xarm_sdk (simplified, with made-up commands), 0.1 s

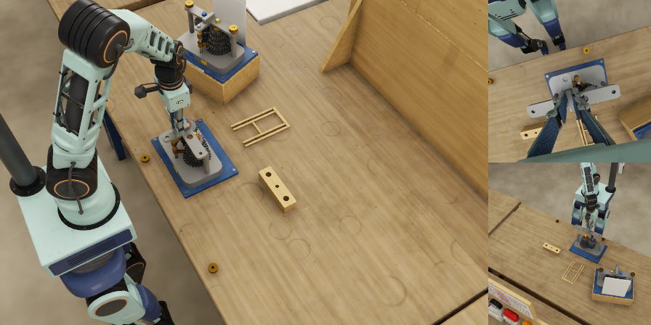R 334 150 211, -1 0 -100, 0 100 0, 13. Base. Camera 46 -723 1301, 29 50 -81, 87 -50 0
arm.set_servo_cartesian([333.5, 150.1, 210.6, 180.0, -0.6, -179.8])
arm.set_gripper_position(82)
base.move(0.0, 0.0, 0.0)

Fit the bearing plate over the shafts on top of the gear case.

arm.set_servo_cartesian([334.5, 151.8, 210.6, 180.2, -0.2, -179.8])
arm.set_gripper_position(0)
base.move(0.0, 0.1, 0.0)
